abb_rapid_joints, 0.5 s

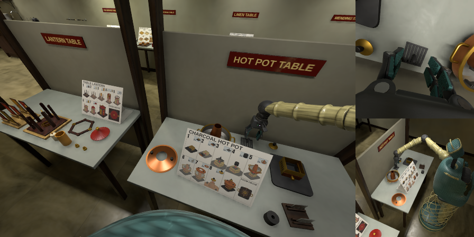R joints 101 36 51 79 -73 -61 -142, 867 -280 104, 0 0 -100, 4 100 0, 62. Torso joints 757. Base. Camera 130 23 812, 71 22 -67, 29 -96 0
MoveAbsJ [100.7,35.5,51.2,79.1,-73.2,-60.6,-141.7], vmax, fine, tool0;
g_MoveTo 62.0;
Set_torso [756.5];
Set_base [0.0,0.0,0.0];

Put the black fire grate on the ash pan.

MoveAbsJ [97.2,34.3,50.8,77.2,-74.1,-57.9,-141.7], vmax, fine, tool0;
g_MoveTo 36.0;
